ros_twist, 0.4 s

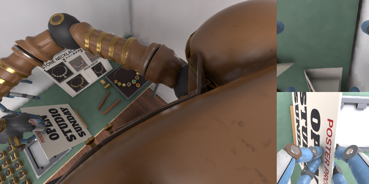R 433 361 220, 0 0 -100, 59 81 0, 8, tips 0 -15 178, 14 2 178, 1 13 179, -16 -3 177. L 737 418 167, 2 -20 -98, 68 72 -14, 190, tips 0 105 179, 105 0 179, 0 -105 179, -105 0 179. Base. Camera 85 -31 809, 31 -25 -92, -61 -79 1

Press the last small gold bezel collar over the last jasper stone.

right_twist: {linear: {x: 0.002, y: -0.009, z: 0.010}, angular: {x: 0.00, y: 0.00, z: -0.01}}
right_gripper: {position: 0.000}
right_thumb: {thumb_x: 0.000, thumb_y: 0.000, thumb_z: 0.000}
right_index: {index_x: 0.000, index_y: -0.007, index_z: -0.001}
right_middle: {middle_x: -0.002, middle_y: -0.002, middle_z: -0.003}
right_ring: {ring_x: -0.004, ring_y: 0.011, ring_z: 0.002}
left_twist: {linear: {x: 0.000, y: 0.000, z: 0.000}, angular: {x: 0.00, y: 0.00, z: 0.00}}
left_gripper: {position: 0.190}
left_thumb: {thumb_x: 0.000, thumb_y: 0.000, thumb_z: 0.000}
left_index: {index_x: 0.000, index_y: 0.000, index_z: 0.000}
left_middle: {middle_x: 0.000, middle_y: 0.000, middle_z: 0.000}
left_ring: {ring_x: 0.000, ring_y: 0.000, ring_z: 0.000}
cmd_vel: {linear: {x: 0.000, y: 0.000}, angular: {z: 0.000}}
